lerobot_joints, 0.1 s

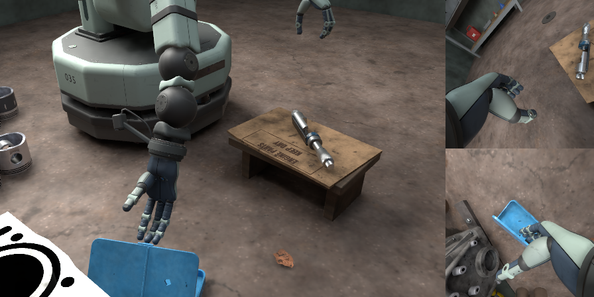R joints 110 -1 -27 84 5 -14 -115, 526 -488 156, 27 -90 -34, -12 32 -94, 81, tips 12 -11 103, 18 88 105, 3 88 105, -10 90 102. L joints 145 31 43 129 54 7 14, 459 173 306, -2 -10 -99, -97 -24 5, 47, tips 13 -9 104, 17 -69 105, 3 -69 105, -10 -69 103. Torso joints 22. Camera 970 -806 624, -54 66 -53, 77 64 0
{"right_j1.pos": 109.5, "right_j2.pos": -0.7, "right_j3.pos": -27.0, "right_j4.pos": 83.9, "right_j5.pos": 4.7, "right_j6.pos": -14.3, "right_j7.pos": -115.3, "right_grip.pos": 100, "right_thumb_x.pos": 12.3, "right_thumb_y.pos": -10.6, "right_thumb_z.pos": 103.1, "right_index_x.pos": 17.7, "right_index_y.pos": 87.6, "right_index_z.pos": 104.7, "right_middle_x.pos": 3.4, "right_middle_y.pos": 88.5, "right_middle_z.pos": 105.2, "right_ring_x.pos": -10.4, "right_ring_y.pos": 90.0, "right_ring_z.pos": 102.3, "left_j1.pos": 145.4, "left_j2.pos": 30.5, "left_j3.pos": 42.6, "left_j4.pos": 129.4, "left_j5.pos": 54.1, "left_j6.pos": 7.3, "left_j7.pos": 13.6, "left_grip.pos": 58, "left_thumb_x.pos": 13.0, "left_thumb_y.pos": -9.4, "left_thumb_z.pos": 104.3, "left_index_x.pos": 17.4, "left_index_y.pos": -68.6, "left_index_z.pos": 104.9, "left_middle_x.pos": 3.4, "left_middle_y.pos": -68.9, "left_middle_z.pos": 105.2, "left_ring_x.pos": -10.0, "left_ring_y.pos": -68.6, "left_ring_z.pos": 102.5, "t1.pos": 22.0}

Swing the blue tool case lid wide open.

{"right_j1.pos": 109.6, "right_j2.pos": -0.5, "right_j3.pos": -27.2, "right_j4.pos": 83.6, "right_j5.pos": 4.7, "right_j6.pos": -14.5, "right_j7.pos": -115.5, "right_grip.pos": 100, "right_thumb_x.pos": 12.4, "right_thumb_y.pos": -10.9, "right_thumb_z.pos": 103.5, "right_index_x.pos": 17.7, "right_index_y.pos": 88.8, "right_index_z.pos": 104.3, "right_middle_x.pos": 3.2, "right_middle_y.pos": 89.0, "right_middle_z.pos": 105.2, "right_ring_x.pos": -10.6, "right_ring_y.pos": 90.8, "right_ring_z.pos": 101.8, "left_j1.pos": 145.4, "left_j2.pos": 30.5, "left_j3.pos": 42.6, "left_j4.pos": 129.4, "left_j5.pos": 54.1, "left_j6.pos": 7.3, "left_j7.pos": 13.6, "left_grip.pos": 58, "left_thumb_x.pos": 13.1, "left_thumb_y.pos": -9.7, "left_thumb_z.pos": 104.3, "left_index_x.pos": 17.3, "left_index_y.pos": -68.6, "left_index_z.pos": 104.9, "left_middle_x.pos": 3.7, "left_middle_y.pos": -69.7, "left_middle_z.pos": 105.1, "left_ring_x.pos": -9.9, "left_ring_y.pos": -68.8, "left_ring_z.pos": 102.5, "t1.pos": 22.0}
